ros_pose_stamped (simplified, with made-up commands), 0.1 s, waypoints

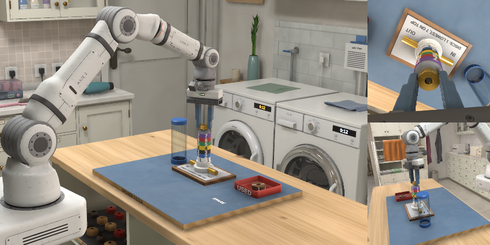R 701 0 195, 0 0 -100, -42 91 0, 28. Camera -637 -1317 683, 66 70 -25, 73 -69 1
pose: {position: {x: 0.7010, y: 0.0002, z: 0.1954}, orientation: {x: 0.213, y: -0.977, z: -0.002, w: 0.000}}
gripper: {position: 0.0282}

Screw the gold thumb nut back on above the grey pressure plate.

pose: {position: {x: 0.7000, y: 0.0006, z: 0.1938}, orientation: {x: -0.250, y: -0.968, z: 0.002, w: 0.003}}
gripper: {position: 0.0179}
